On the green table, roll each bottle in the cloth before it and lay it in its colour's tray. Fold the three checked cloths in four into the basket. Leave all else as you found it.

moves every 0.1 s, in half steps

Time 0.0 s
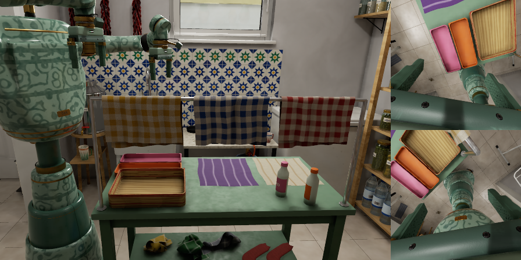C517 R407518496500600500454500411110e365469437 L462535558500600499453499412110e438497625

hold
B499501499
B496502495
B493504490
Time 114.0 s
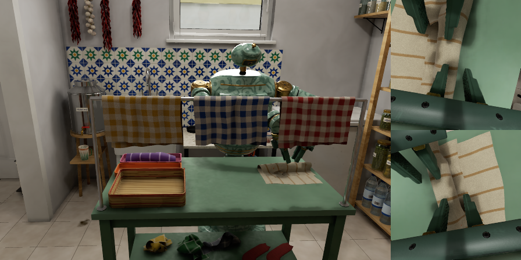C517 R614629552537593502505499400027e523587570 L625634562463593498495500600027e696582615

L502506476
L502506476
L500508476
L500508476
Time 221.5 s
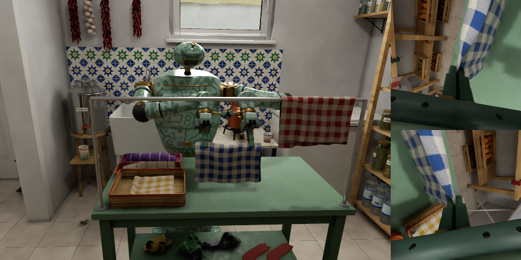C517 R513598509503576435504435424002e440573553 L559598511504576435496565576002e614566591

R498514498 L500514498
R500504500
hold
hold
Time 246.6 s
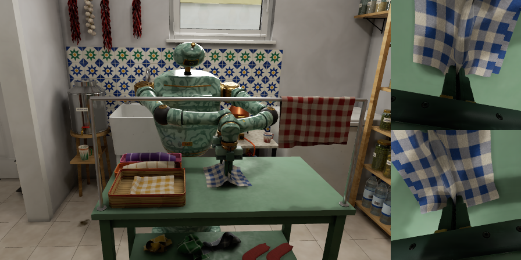C517 R536632550500600500400500495003e463578561 L537634520501600500600499505003e589580570

R500486502 L500474502
R500488502 L500482500
L500490500
hold
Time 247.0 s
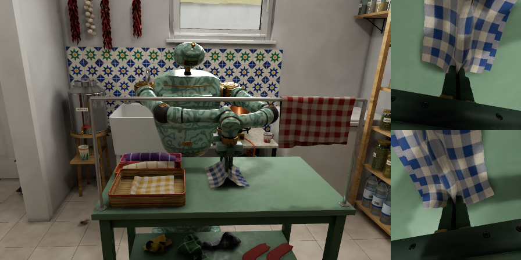C517 R536630550500600500400500495003e463576561 L537630520501600500600499505003e590578570

hold
hold
R498480500 L498478500
R496458500500498500500 L496458500500498500500
R494442502 L496442500
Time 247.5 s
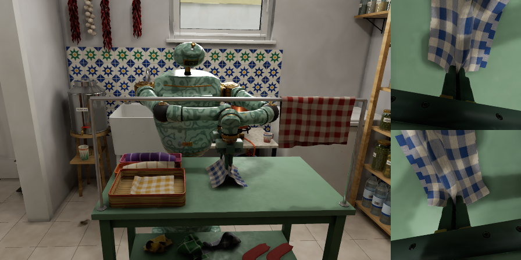C517 R535625550500600500400500494003e463574560 L537625520501600500600499506003e590575569

R492434499500498500500 L496436500500498500500
R492432497 L494434498
R490434499500498500500e494464496 L494434498502498500500
R488442499 L494440498502496500500
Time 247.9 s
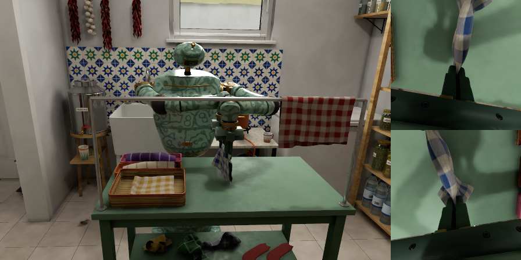C517 R533611550500600500400500493003e461565559 L536611519500600500600500507003e589565568

R486452497500496502500 L492452497500494502500
R482462495500486504500 L488464495498486504500
R475470492498476506500 L484472495496478506500
R463476489495472508500 L478474494495474508500
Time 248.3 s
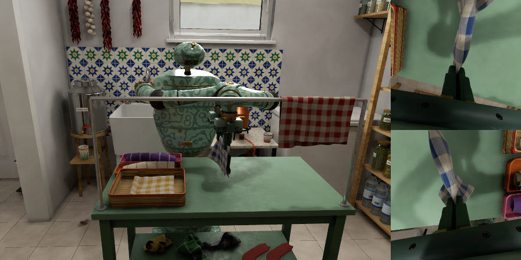C517 R529602549498600499402498482003e459559558 L533602518498600499598502517003e588560567

R453476486495472510500 L475474492495472508500
R443476482497474510500 L469476490495472508500
R435478479497474510500 L465480491495472510500
R430482477497472510500e447496486 L463480489495472510500
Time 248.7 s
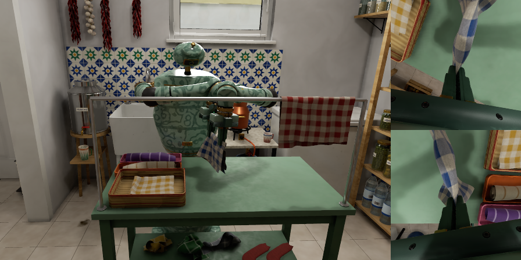C517 R517597545492600494408490462003e450555555 L526597516492600494592510538003e585556566

R428482474495472510500e443498488 L461480489495474508500
R426482470495472508500e441494489 L459482489495474508500
R426484470497474508500e442488492 L459484487495472508500
R428488470497474510500e442486496 L459488487495472508500
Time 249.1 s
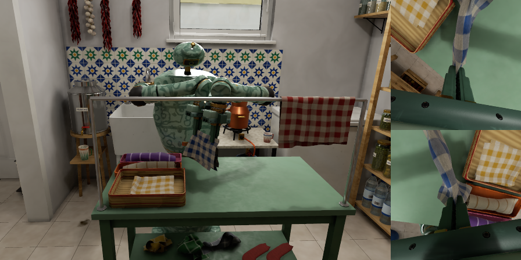C517 R501593538488599489419484444003e436554553 L518593513488599489581516556003e580554564

R430490471495472510500e444492498 L459490487495472510500
R432492471495472510500e442488502 L459492487493472510500
R436496471495474510500 L461496487493474508500
R440498467493476508500 L463496485492474505500
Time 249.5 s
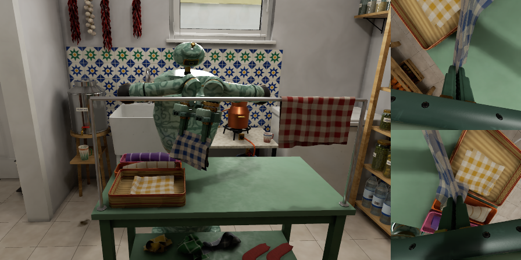C517 R486592531484597482433476429003e424552553 L508592510484597483567524571003e575552562

R442500466489476507500e450508504 L463498483488476505500
R443500462487476507500e449510506 L461500481486476505500
R441500459488478505500 L459500479486476505500
R439502455488478505500 L457500479486476503500
